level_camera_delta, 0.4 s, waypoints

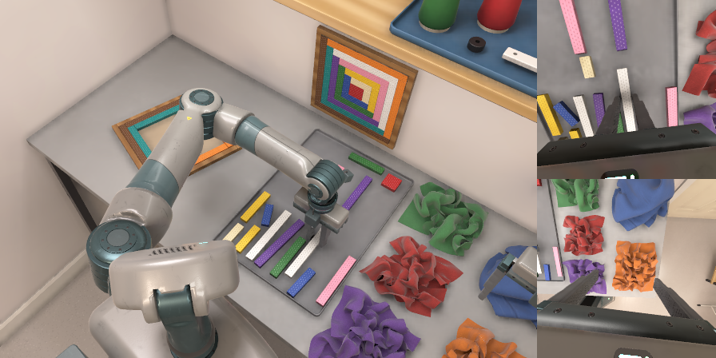R 452 891 329, 0 100 0, 72 0 -70, 128. L 117 1146 638, 0 100 0, 79 0 -61, 29. Camera 1172, -1 81 59, 100 1 0

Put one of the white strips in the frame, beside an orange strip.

R499500501500499500500 L500488500500500500471
